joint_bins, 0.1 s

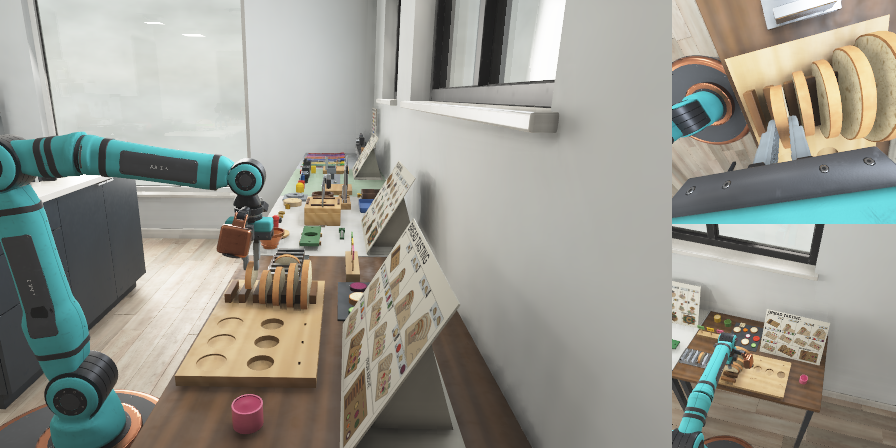R joints 16 -14 112 0 81 95, 497 -124 107, 0 0 -100, 93 -36 0, 15. Base. Camera 318 -1196 520, 34 90 -27, 94 -35 1

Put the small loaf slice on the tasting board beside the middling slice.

128 128 129 128 126 128 23 128 128 128
